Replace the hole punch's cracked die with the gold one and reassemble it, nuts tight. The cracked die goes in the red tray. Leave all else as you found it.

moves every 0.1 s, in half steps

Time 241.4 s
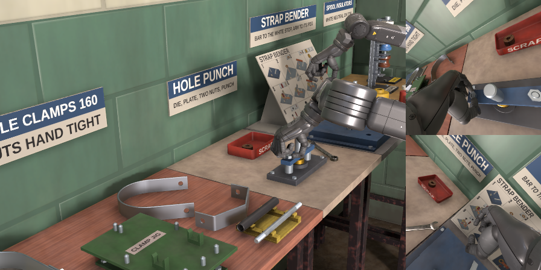C519 R600599674500600500408500538013t517527606i517567608m506544574r491540566l479539559e699571669 L557633583500600499597499475004t518468605i518440607m506456572r490460564l479461557e575569499

L500496500502614501500i502509496m500500497r500500497l501499498e486524412
L500496500503602499500t501491497i502510496m500500497l501500498e493516434
L499496502503594499500t500491496m500500497r500500497l500500498
L499496502501588498500t500490496i501511495m500500497r500500497l500500498
L500496500501584498500
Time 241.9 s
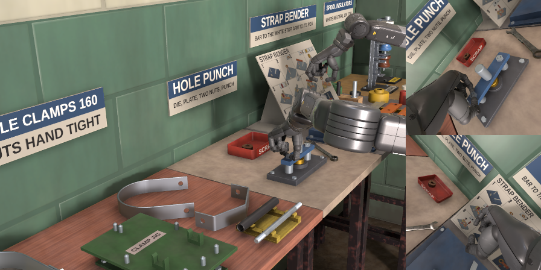C519 R600599674500600500408500538013t517527606i517567608m506544574r491540566l479539559e699571669 L557633584500600499542499409003t518467606i519441608m506456567r490460560l479460554e572576483

L500496500502578501500t501493497i501507497
L500496500502564501500t500498499i501502499m500500501r500500501l500500501
L500496500502536501500t500501500i501499500
L501498498500484500500t500501500e504476498
L501498496499442502500t499502499i500498499m500500501
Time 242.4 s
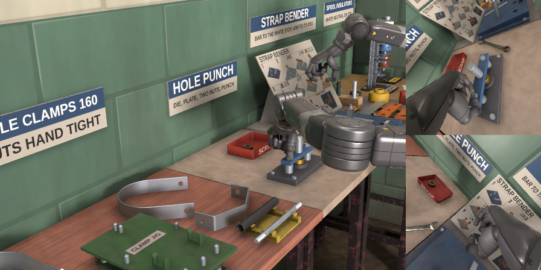C519 R600599674500600500408500538013t517527606i517567608m506544574r491540566l479539559e699571669 L557632584500600501501501400005t518468607i519440608m506456567r490460560l478460554e571582483

L502498494499420502500t499503499i500497499
L503498495500418500500t499505499i499494499m500500502r500500502l501500501e507466512
L502498497500416500500t500505500i499494500m500500504r500500503l501501502
L502498497500412500500t500502500i499497500m500500505r500499503l501501503
L502498497500398500500t500499500m500500504r500499503
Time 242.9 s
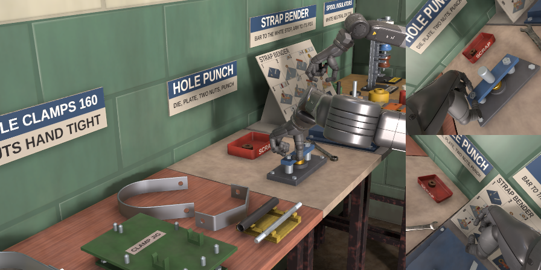C519 R600599674500600500408500538013t517527606i517567608m506544574r491540566l479539559e699571669 L557632584500600500569500428014t517474606i518433607m506457571r490460563l479461557e573572487

L502498497500388500500m500500503r500500502l500500502
L504496498500382500500r500500502l500500502e518480600
L504496498499380502500
L505498496499378502500
L505500496498390499500t500496500i500504500e528512597
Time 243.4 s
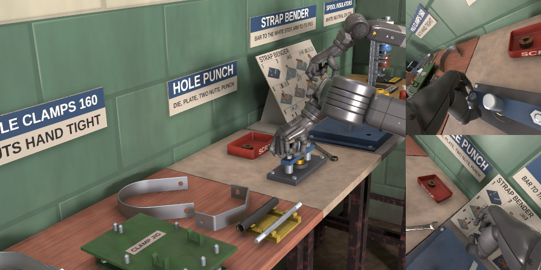C519 R601599674500600500408500538013t517527606i517567608m506544574r491540566l479539559e699571669 L557632584499600500598501520012t517472606i518434607m506457574r490460566l479461559e577569510

L505500496498420499500
L505498496498450499500t500496500i500504500
L505500496500478500500i500504500
Lt500503500i500502500
Lt500500499i500501499m500500499
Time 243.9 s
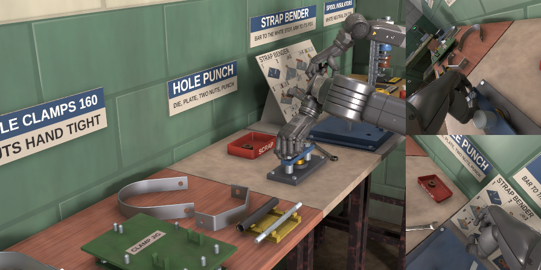C519 R600599674500600500408500538013t517527606i517567608m506544574r491540566l479539559e699571669 L558632583499600500582501557006t517469606i518439608m506457574r490460566l479461559e580571520

Lt501496498i501504498m500500497r500500498l500499498
L501498498t501489496i502509496r500500497l500500497
L501498498500504500500i502509496m500500497
L498498499500542500500t501490496i502510495m500500497r500500497l501500498
L497498498501586498500m500500497r500500497l501499498e478484431
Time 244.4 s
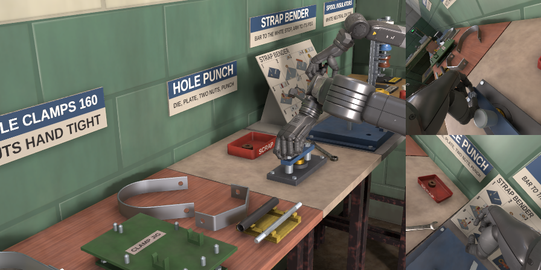C519 R601599674500600500408500538013t517527606i517567608m506544574r491540566l479539559e699571669 L558633583500600500587500548004t518467605i519440607m506456570r491460563l479461556e580570518

L497498498501612498500i501511495m500500497l501499498
L497498498500618500500m500500497r500500497l500500498e474496400
L498498499500622500500m500500497l500500498
L498498499500620500500m500500497r499499497l500500498e481518397
L498498499502610501500e489518419
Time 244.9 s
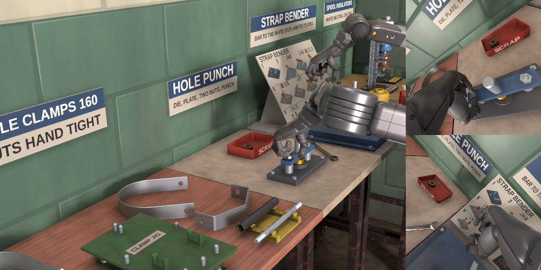C519 R600599674500600500408500538013t517527606i517567608m506544574r491540566l479539559e699571669 L557632584500600499592499461004t518467606i518440608m507456566r491460559l479460553e573571493

L498498499502600501500m500499498l500499498e493518441
L500498500502594501500
L500498500501588498500r500499499
L500498500501586498500
L500498500503576499500t500494497i501506497
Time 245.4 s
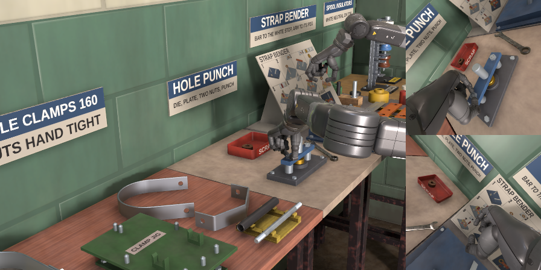C519 R600599674500600500408500538013t517527606i517567608m506544574r491540566l479539559e699571669 L557632584500600499525499403004t518467606i518440608m506455563r490458557l478459551e571579483

L500498500502558501500t500499500i500501500r500501500
L500498500502526501500t500501500i500499500
L499498497500476500500t500502500i500498500e504474498
L501498496500436500500t500503501i500497500
L501496496499418502500t500503501i500497500
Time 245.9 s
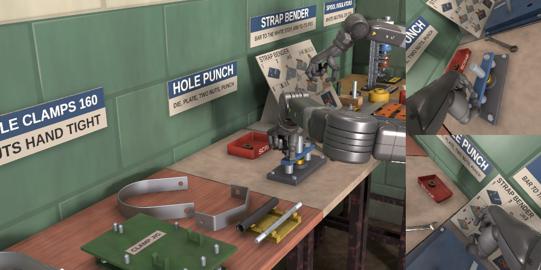C519 R600599674500600500408500538013t517527606i517567608m506544574r491540566l479539559e699571669 L557632584500600500514500401007t519469607i518439608m506455563r490459557l478459551e572578483

L503498495500418500500t499504500i499495500m500501504r500501502l500501503e509456515
L502498497500418500500t499502499m500501507r500499505e504480527
L502500497500408500500m500501507r500500505l500501506
L502498497500396500500i500499500m500500506r500500503
L503498495500388500500m500500504r500500502l501501504e516470589
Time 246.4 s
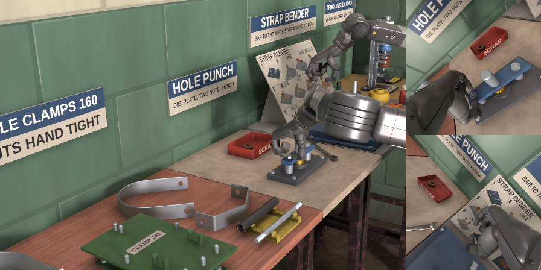C519 R600599674500600500408500538013t517527606i517567608m506544574r491540566l479539559e699571669 L557633583500600500583500445013t518473606i517434608m506457571r490460562l478460557e573571491

L504496498500382500500r500500502
L504496498499378502500m500500502r500500502l500500502
L504498498497378501500r500500502l500500501e531502611
L505500496498396499500t500495500i501505500r500500502l500500501
L507500497498424499500r500500502
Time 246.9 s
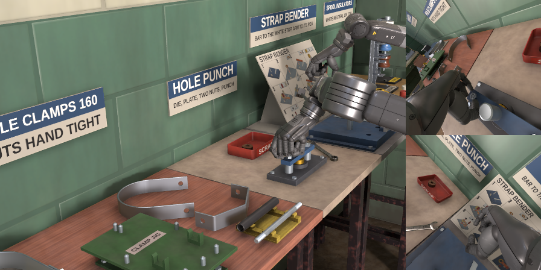C519 R600599674500600500408500538013t517527606i517567608m506544574r491540566l479539559e699571669 L557632584500600500591500541011t518472606i518434608m507457574r490460565l478461559e579569516

L505500496500458500500i501505500
L502498497500482500500t500498500i500505500
L501498496500520500500t500502499i500501499
L499498497500570500500t500498498i500504498m500500498r500500498l500500498
L498498496500606500500t500493496i501507495m500500497r500500497l501500497e474482412
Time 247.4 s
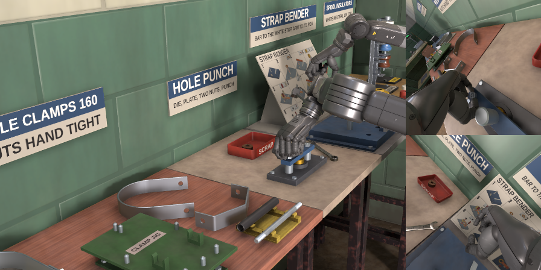C519 R600599674500600500408500538013t517527606i517567608m506544574r491540566l479539559e699571669 L558633583500600500592500539006t518469606i518440607m507457574r490460566l479461559e579570515

L499498497500618500500t501491496i502509495m500500497
L498496499500620500500t501491496i502510496m500500497r500500497l501499497e477500397
L498498499501620498500t501490495m500500497r500500497
L498498499501614498500m500500497l500500498e484524411
L500498500500604500500m500500497r500500497l500500498e491518430
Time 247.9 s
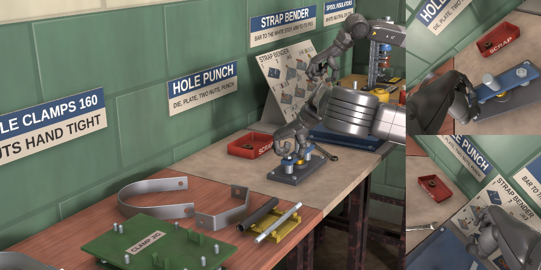C519 R600599674500600500408500538013t517527606i517567608m506544574r491540566l479539559e699571669 L557633584500600499582499442004t518468606i519440608m507457569r490460561l479460555e573571491

L500498500502598501500i501511495m500500497l500500498
L500498500503590499500
L500498500503584499500m500500497r500499498l500499498e491542480
L500498500500580500500t501492496i502508496
L500498500500568500500t500497499i501503499m500500501r499500500l501500500
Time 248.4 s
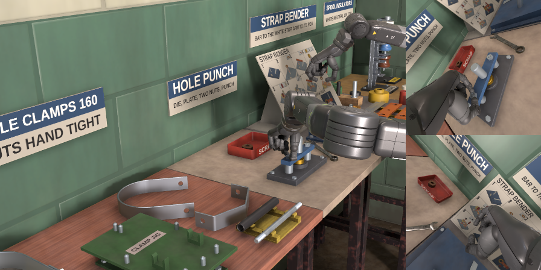C519 R600598674500600500408500538013t517527606i517567608m506544574r491540566l479539559e699571669 L557632584500600500524500403004t518468607i518441608m507457565r491459558l479460552e571579483

L500498500503544499500t500501500i500499500r500501501l500501501
L499498497501496498500t500502500
L501498496500448500500t500502500i499498500e507458493
L501498496499422502500t499503500i499497500
L503498495499418502500t499505500i499493500m500500501r500500501l500500501
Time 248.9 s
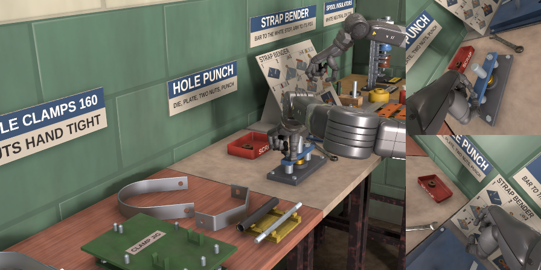C519 R600599674500600500408500538013t517527606i517567608m506544574r491540566l479539559e699571669 L557632584500600500529500404008t518470607i518438608m507457567r491460559l478460553e572576483

L502498497500418500500t499503500m500500504r500500503l500500503e506470523
L502498497500414500500t500501500m500500506r500500504
L502498497500402500500i500499500
L502496497502390501500i500501500m500500504r500500502l501500502
L504496498502382501500r500500502e518480597
